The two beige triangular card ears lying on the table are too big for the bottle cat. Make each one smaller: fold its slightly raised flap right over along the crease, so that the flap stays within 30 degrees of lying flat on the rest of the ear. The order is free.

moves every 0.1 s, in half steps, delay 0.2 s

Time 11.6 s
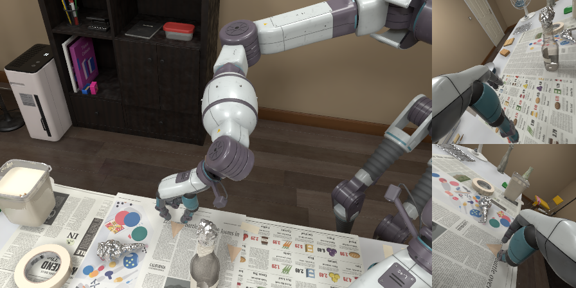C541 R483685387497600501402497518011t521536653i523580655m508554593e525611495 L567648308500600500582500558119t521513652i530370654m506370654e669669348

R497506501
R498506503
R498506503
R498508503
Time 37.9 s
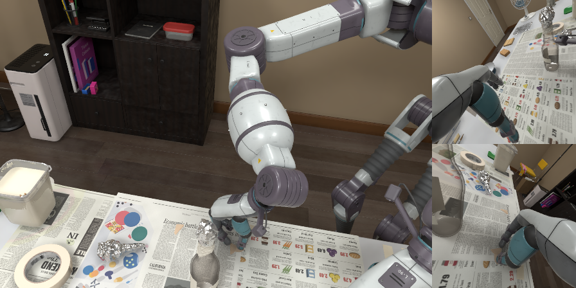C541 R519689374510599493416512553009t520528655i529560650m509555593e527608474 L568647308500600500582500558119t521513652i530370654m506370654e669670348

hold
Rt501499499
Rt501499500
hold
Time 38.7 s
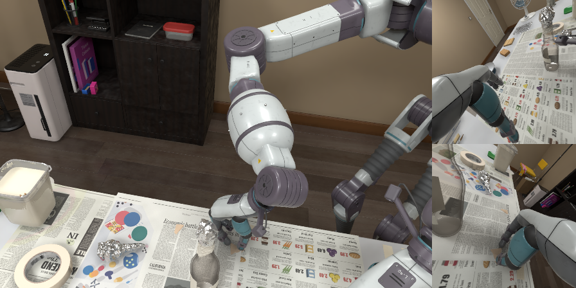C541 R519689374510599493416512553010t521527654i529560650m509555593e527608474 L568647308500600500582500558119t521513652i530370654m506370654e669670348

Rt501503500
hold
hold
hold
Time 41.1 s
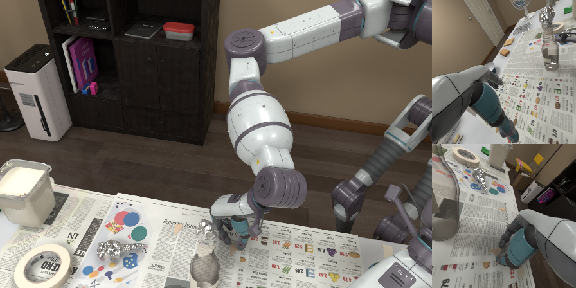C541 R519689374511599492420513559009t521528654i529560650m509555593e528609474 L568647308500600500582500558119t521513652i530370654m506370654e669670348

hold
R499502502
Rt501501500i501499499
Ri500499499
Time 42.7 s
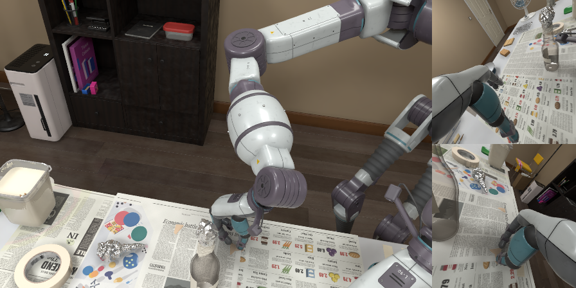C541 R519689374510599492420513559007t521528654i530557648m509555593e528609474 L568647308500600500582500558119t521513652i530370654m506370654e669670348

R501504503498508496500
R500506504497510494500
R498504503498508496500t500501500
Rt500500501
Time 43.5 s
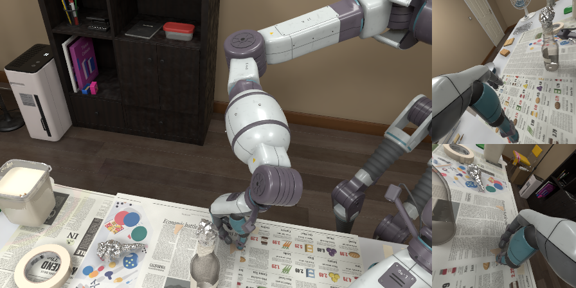C541 R520690375513599489424517563007t521529654i530557648m509555593e528611475 L568647308500600500582500558119t521513652i530370654m506370654e669670348

Ri500499499
Rt500498500i500499499
Rt501502500i500499499
Ri500499499
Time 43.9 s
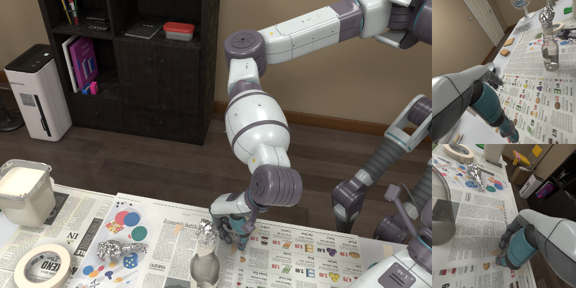C541 R519690375513599489424517563011t521524654i530556647m509555593e528611475 L567648308500600500582500558119t521513652i530370654m506370654e669670348

Ri500499499
Rt501503500i500499499
Ri500498499
Ri500498498
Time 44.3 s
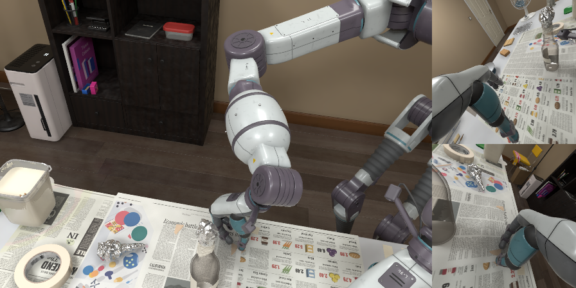C541 R520690375513599489424517563010t521525654i530555646m509555593e528611475 L568647308500600500582500558119t521513652i530370654m506370654e669670348

hold
Rt500503500
Ri500498499
hold
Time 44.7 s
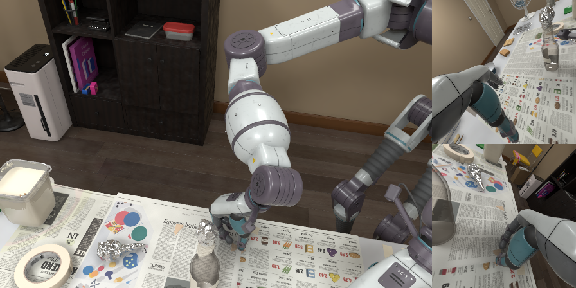C541 R520690375513599489424517563009t521525654i530554645m509555593e528611475 L568647308500600500582500558119t521513652i530370654m506370654e669670348

R501502498502500501500
R501500498505500507500e501490482
R504496498507500516500
R507494495511500520500t500501500
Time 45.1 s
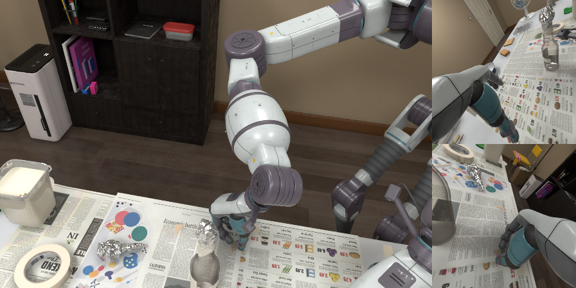C541 R520690375513599489424517563008t521526654i530554645m509555593e528611475 L568647308500600500582500558119t521513652i530370654m506370654e669670348

R507494495514500524500
R507494495515500527500
R506496497512500523500
R504498498
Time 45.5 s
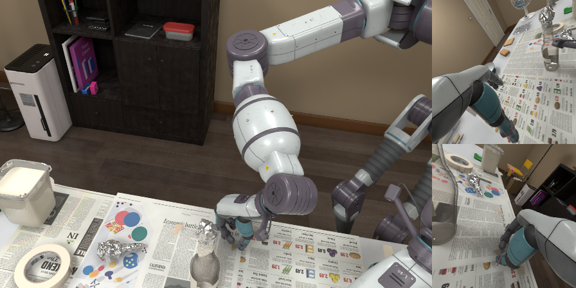C541 R520688374499600496423502564006t521527654i530552644m509555593e529609468 L568648308500600500582500558119t521513652i530370654m506370654e669670348

hold
R497502501502500501500
hold
R500500500500500500500
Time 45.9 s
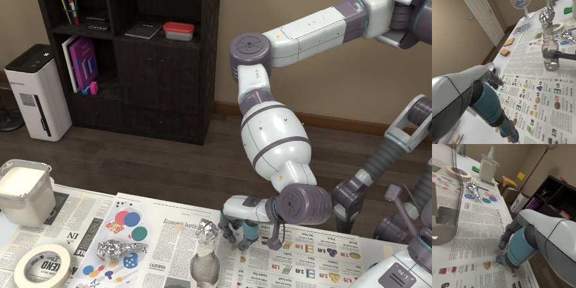C541 R521687374490599502423491563006t521527654i530552644m509555593e530608464 L568647308500600500582500558119t521513652i530370654m506370654e669670348

hold
hold
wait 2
R500494500
R500488500500498500500
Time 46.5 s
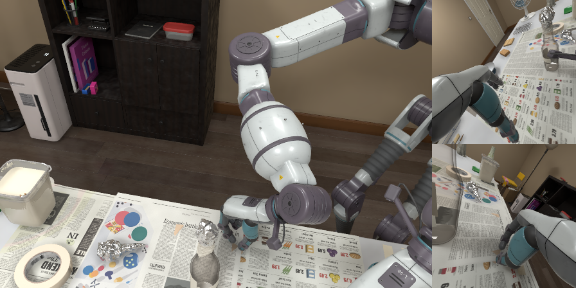C541 R521687374490599502423491563006t521527654i530552644m509555593e530608464 L567648308500600500582500558119t521513652i530370654m506370654e669670348

R506484501498488495500
R514482503500476488500
R517480507501472487500
R516482504501474487500
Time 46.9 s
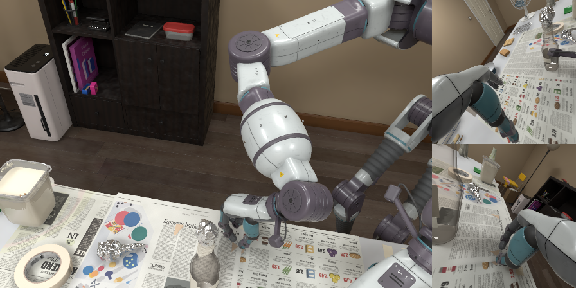C541 R521685374491600501421492560006t521527654i530552644m509555593e529607466 L567648308500600500582500558119t521513652i530370654m506370654e669670348

R509486500499484490500
R504492498
Re498492499
R500500500500500500500
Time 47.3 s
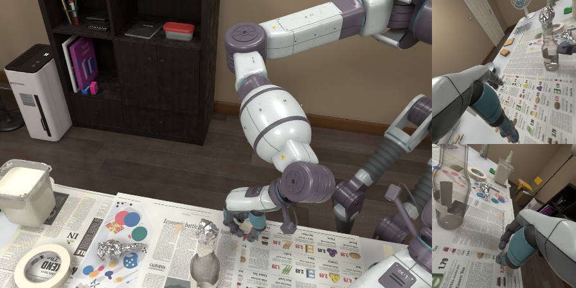C541 R525681375500600500411500545006t521527654i530552644m509555593e527604471 L568647308500600500582500558119t521513652i530370654m506370654e669670348

hold
hold
R495510493502504501500t500509499i494526511
R491520488501506503500i494528511
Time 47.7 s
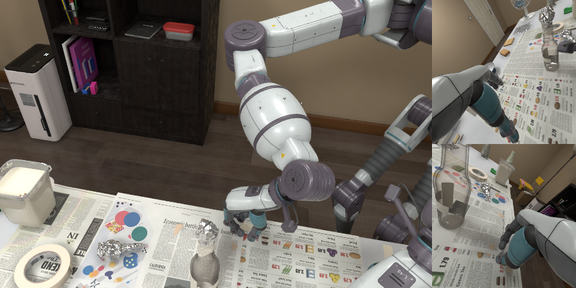C541 R525681375500600500411500545006t521527654i530552644m509555593e526603471 L567648308500600500582500558119t521513652i530370654m506370654e669670348

R494522487501506503500
R494516490 L500500500
R496512495500502500500
R498512499500502500500i499500500
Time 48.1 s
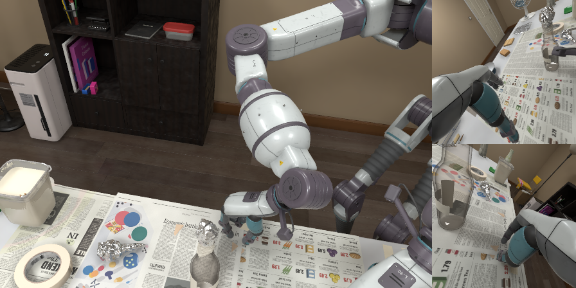C541 R524684373499600501412499548011t521535653i524578655m509555593e528605468 L567648308500600500582500558119t521513652i530370654m506370654e669670348

R500508500i499500500
R500506500
hold
hold
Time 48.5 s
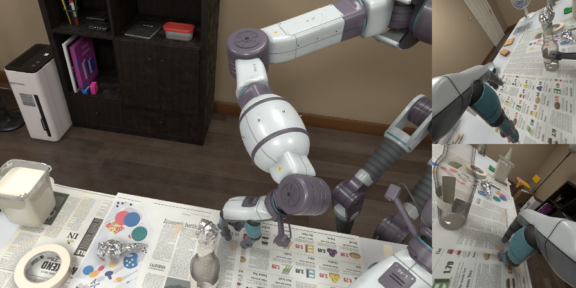C541 R523687372499600501413499549011t521536653i523580655m509555593e529606467 L568647308500600500582500558119t521513652i530370654m506370654e669670348

hold
R503502499t500501500i500499500
R504504500t501505499i501495499m500500498
R504504500t500502500i500498500m500499500
R501504498t500502500i500498500
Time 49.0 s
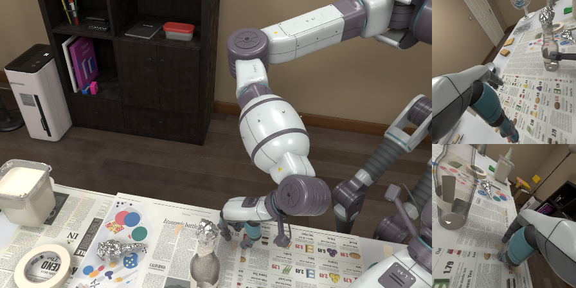C541 R523687372499600501413499549011t521536653i523580655m509555593e529607467 L568647308500600500582500558119t521513652i530370654m506370654e669670348

R501504498t500504499i500496499m500500497
Rt500500501i500501500m500501500
Rt500499500i500501500
Rm500500502
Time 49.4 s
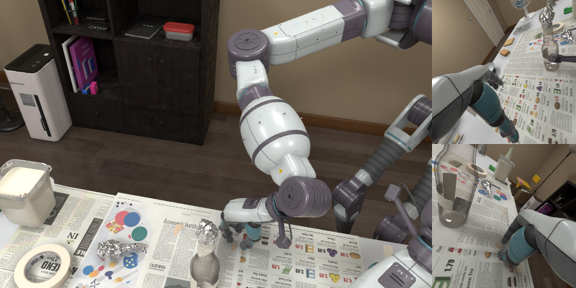C541 R524688372499600501413499549006t521539653i524577655m509554592e529607467 L568647308500600500582500558119t521513652i530370654m506370654e669670348

R500502500t500498500
hold
hold
hold
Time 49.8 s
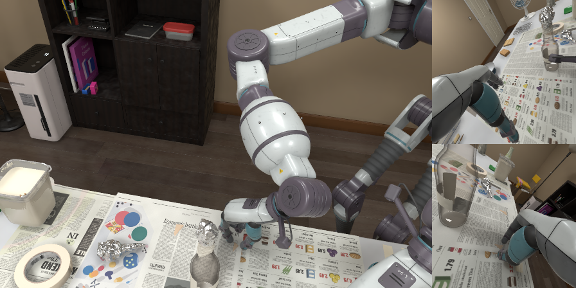C541 R524688372499600501413499549007t521539653i524577655m509555593e529607467 L568647308500600500582500558119t521513652i530370654m506370654e669670348

R502502501500512500500t500501500
R506502501498522499500e506508485
R505502498500516500500t500504499i500496499m500500498
R503502499t501505499i501495499m500499496
hold
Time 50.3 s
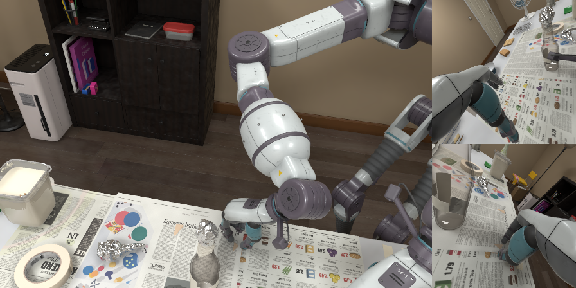C541 R525688372499600500418499558006t521540653i524577655m509554593e530608465 L568648308500600500582500558119t521513652i530370654m506370654e669670348

Rm500500496
Ri500498500m500500496
Rt500501500m500500496
R501500498i500498500m500500496
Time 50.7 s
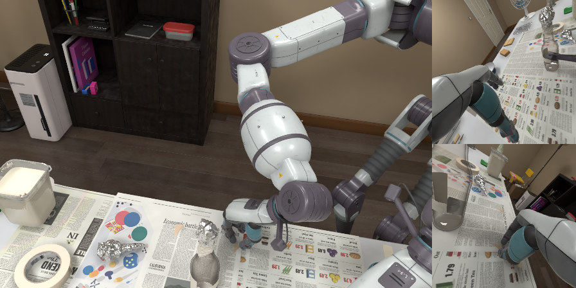C541 R525688372499600501419499558000t522544652i524573654m509554588e530608465 L568647308500600500582500558119t521513652i530370654m506370654e669670348

R504500498504500505500t500502500i500498499m500500496e503492486
R504500498509500512500t500502500i500498499e507480467
R507500495514500520500m500501497e512470447
R511500493519500527500i500499500e518464432 L501502498
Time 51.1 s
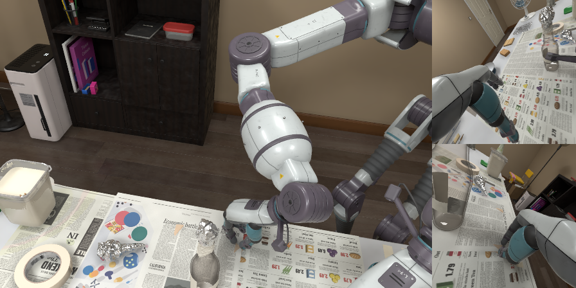C541 R525688372498600502419497558000t522545652i524572654m509554584e530608463 L568647308500600500582500558119t521513652i530370654m506370654e669670348

R509500492521500528500e525464424
R509500492521500528500e530466423
R510502494521500528500t499493502i499505502m500499508e537458415
R508502493518500524500t499492502e540452417
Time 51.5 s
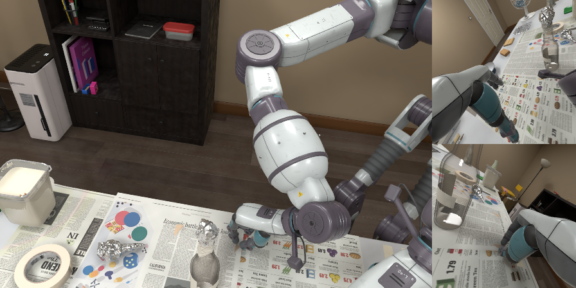C541 R526687371478596516422472556000t522547652i525570653m509555581e535599446 L568648308500600500582500558119t521513652i530370654m506370654e669670348

R505500496512500516500t498490502e528468447
Rt499489502i500501500m500500503
Rt499491502m500500503
R499504502t499491502 L497498501
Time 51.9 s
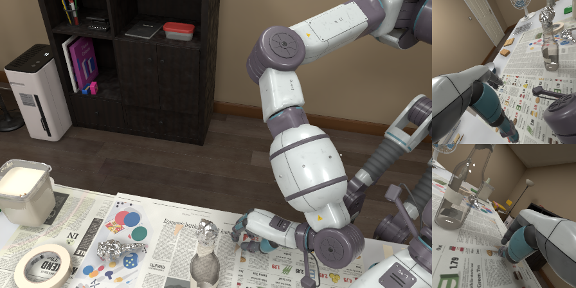C541 R527687371463589526427455552000t522545652i524575655m509554588e541592435 L568648308500600500582500558119t521513652i530370654m506370654e669670348

R500502500500500500500t499491502m500500503 L500502500
hold
hold
hold
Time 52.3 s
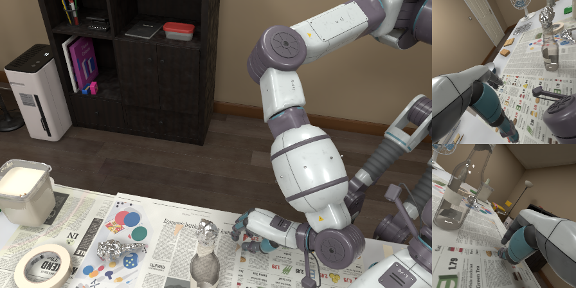C541 R527686371463589526428455552003t521541653i524575655m509554592e541591435 L568648308500600500582500558119t521513652i530370654m506370654e669670348

hold
R501498498
R500492500499500497500t499493502e496486502
R500488504492498486500e480476528
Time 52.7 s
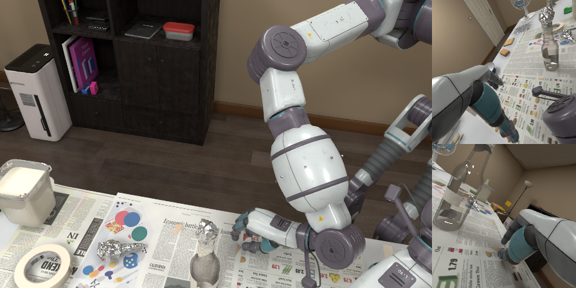C541 R527686371463589526428455552003t521541653i524575655m509554592e541591435 L568648308500600500582500558119t521513652i530370654m506370654e669670348

R500486512483496474500t500498500e461474556
R498486515479496468500t501505499e455476576
R498488515479496465500t501506499e456482581
R498486512478498467500e460486583
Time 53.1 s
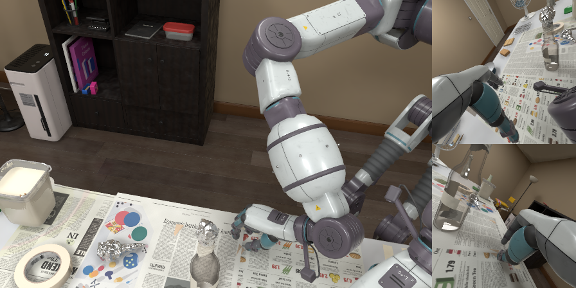C541 R527684372474595517422469554009t520535655i524575655m509554592e534586444 L568648308500600500582500558119t521513652i530370654m506370654e669670348

R499490513481498469500t500503499e466492577
R501490507489498480500
hold
L501500498
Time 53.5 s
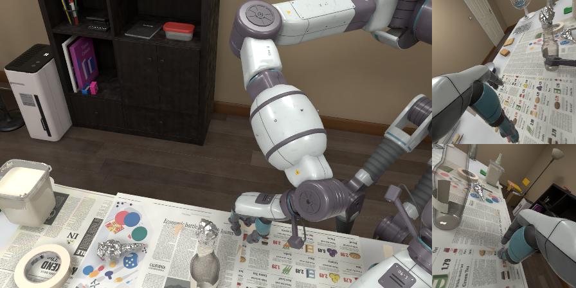C541 R528682374496600503417495555004t521541654i524575655m509554593e528584459 L568648308500600500582500558119t521513652i530370654m506370654e669670348

R499500497
hold
R500500500 L499500502
R500502500498502499500t500498500i500502500
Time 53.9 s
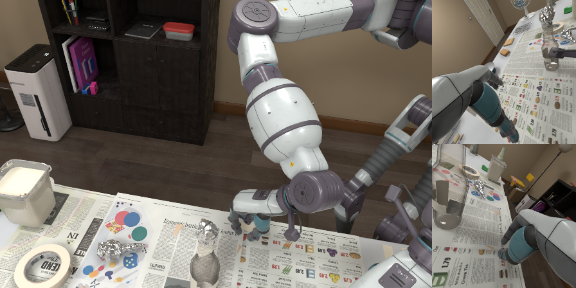C541 R528681374498600502416497555003t521541653i524575655m509554593e527584459 L568648308500600500582500558119t521513652i530370654m506370654e669670348

R498508492498512499500t500495500i499505500
R495516484498524496500
R495518484498524496500
R495516488498518499500 L499500497
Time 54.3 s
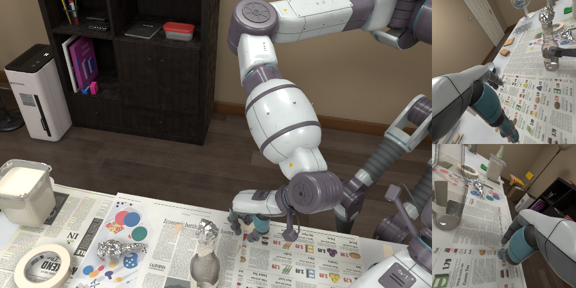C541 R528682373499600501420498560007t521538653i523578655m509554593e528587457 L568648308500600500582500558119t521513652i530370654m506370654e669670348

R498514495498510499500
R499514497
R500512500
R500510500
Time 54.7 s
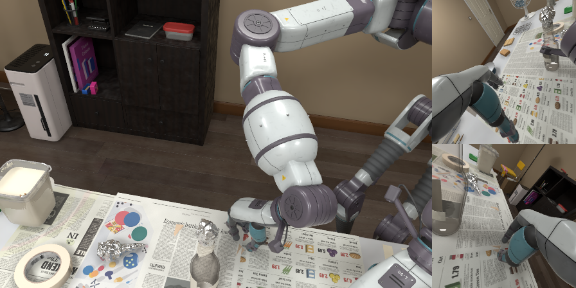C541 R527686370501600500428500569010t521536653i523580655m509554593e530591455 L568648308500600500582500558119t521513652i530370654m506370654e669670348

R500508500
R500506500
R500504500
hold
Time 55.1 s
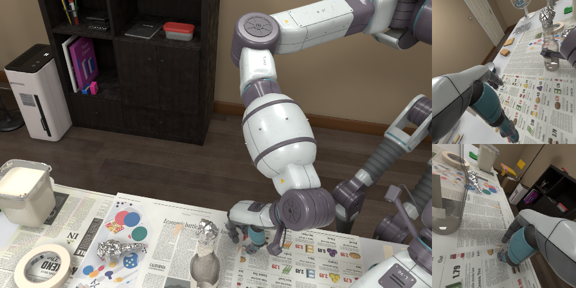C541 R527688370501600500427500569010t521536653i523580655m509554593e530592455 L568648308500600500582500558119t521513652i530370654m506370654e669670348

R500504500e500494496
Ri500501500
hold
hold
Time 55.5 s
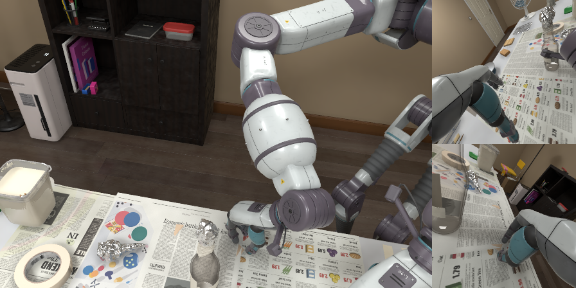C541 R527688370500600500427500569010t521536653i523579655m509554593e530591454 L568648308500600500582500558119t521513652i530370654m506370654e669670348

R501502498503500502500t500501500i500499500
R504502498504500505500
Rt500502500i500498500m500500499
R501504498m500500497
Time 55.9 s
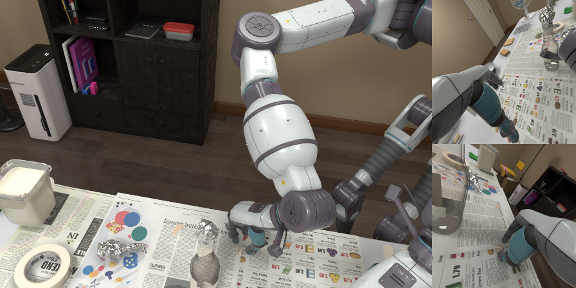C541 R528688370499600501427498569009t521537653i523579655m509554593e531591453 L568648308500600500582500558119t521513652i530370654m506370654e669670348

R500504500502500501500t500501500i500498500 L499500502
Rt500501500m500500497
R500504500i500498500
Rt500502500i500498499
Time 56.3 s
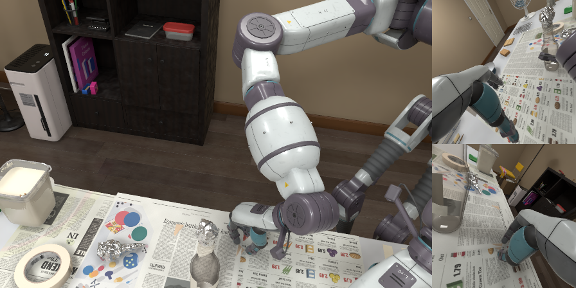C541 R528688370498600502427497569007t521538653i523578655m509554590e531591452 L568648308500600500582500558119t521513652i530370654m506370654e669670348

Rm500500499
Ri500498499
R500504500502500501500
R501502498506500506500
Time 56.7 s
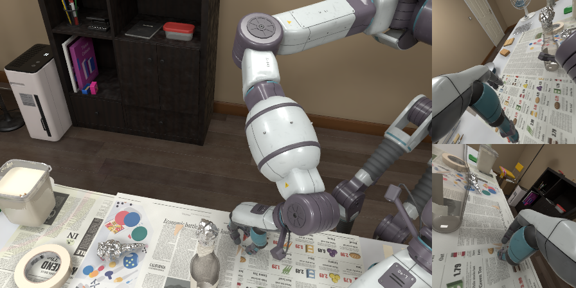C541 R528688370498600502428497569006t521539653i524577654m509554588e531591452 L568648308500600500582500558119t521513652i530370654m506370654e669670348

R502502497510500510500
R506500494514500515500
R507500492518500517500 L501500498
R506500494516500516500
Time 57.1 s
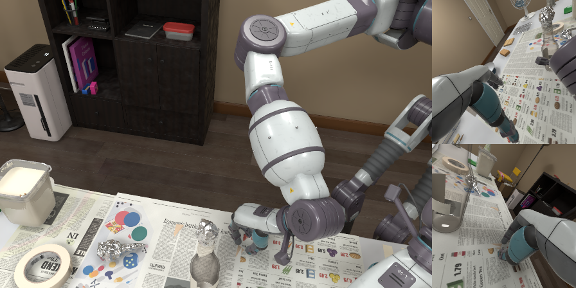C541 R528687369491599508428488568005t521540653i524576654m509554588e533591447 L568648308500600500582500558119t521513652i530370654m506370654e669670348

hold
R500502500
R499500502500500500500
R500500500
